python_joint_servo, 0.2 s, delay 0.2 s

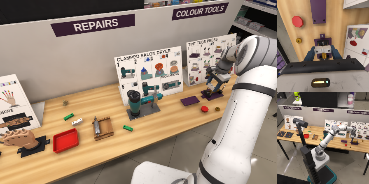R joints 12 41 81 0 57 43, 672 -129 93, 0 0 -100, 82 57 0, 53. Torso joints 479. Base. Camera 1 170 669, 65 17 -74, 25 -97 0
arm.servo_j([0.210, 0.723, 1.417, 0.004, 1.001, 0.757])
arm.gripper.move(0.053)
torso.move(0.479)
base.move(0.000, 0.000, 0.000)

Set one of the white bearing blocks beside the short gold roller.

arm.servo_j([0.204, 0.730, 1.414, -0.001, 1.000, 0.767])
arm.gripper.move(0.042)
